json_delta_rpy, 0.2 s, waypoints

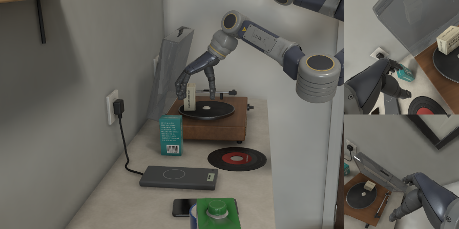R 587 -146 475, 0 0 -100, 100 0 0, 96, tips 15 -12 123, 21 106 124, 4 106 125, -13 107 122, -28 104 102. L 617 171 184, 0 0 -100, -100 1 0, 73, tips 15 -7 127, 21 -93 127, 4 -97 125, -12 -99 122, -27 -97 106. Camera 448 1398 523, 19 -93 -31, -98 -19 -4

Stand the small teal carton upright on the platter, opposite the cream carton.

{"right": {"position": {"x": 0.4, "y": -0.8, "z": -0.3}}, "left": {"position": {"x": 43.9, "y": 27.2, "z": -2.3}, "rotation": {"roll": 0.2, "pitch": -0.1, "yaw": 0.0}, "grip": 0.92, "thumb": {"thumb_x": 0.0, "thumb_y": 12.0, "thumb_z": -2.3}, "index": {"index_x": 0.1, "index_y": -6.9, "index_z": -1.2}, "middle": {"middle_x": 0.0, "middle_y": -1.7, "middle_z": 0.0}, "ring": {"ring_x": -0.1, "ring_y": -0.8, "ring_z": 0.1}, "little": {"little_x": -0.7, "little_y": -2.7, "little_z": -1.4}}}
